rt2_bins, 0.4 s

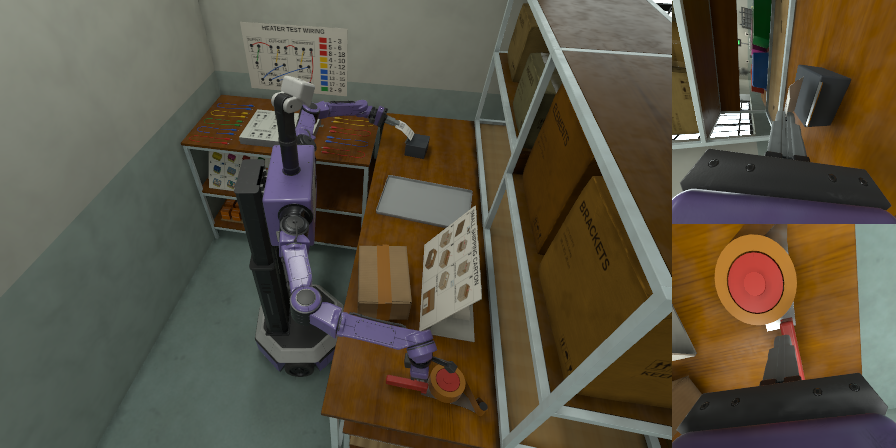R 477 -654 81, 16 -3 -99, -25 -97 -1, 0. L 540 676 157, 92 -25 -29, -27 13 -95, 0. Base. Camera 225 -1143 1276, -1 69 -72, 100 0 -1

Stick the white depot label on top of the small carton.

0 125 156 139 139 131 73 251 119 56 146 136 138 89 255 128 128 128
